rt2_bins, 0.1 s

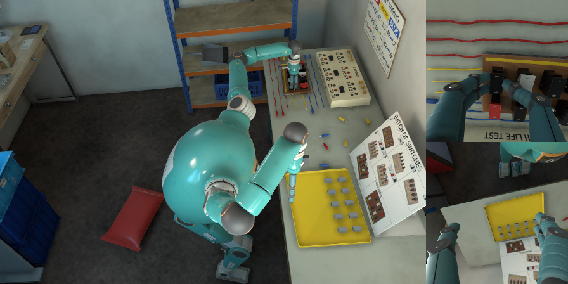R 319 -190 1153, 0 0 -100, 0 100 0, 126, tips 0 -75 146, 12 74 147, -12 74 147. L 307 660 870, 0 -4 -100, -12 99 -4, 17, tips 0 16 144, 12 -17 146, -12 -18 146. Base. Camera 300 -937 2188, -20 64 -74, 98 17 -12

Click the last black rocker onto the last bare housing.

0 128 128 128 128 128 128 0 128 128 128 128 128 128 128 128 128 128 128 125 128 128 128 251 128 128 128 128 128 128 128 128 128 128 128 128
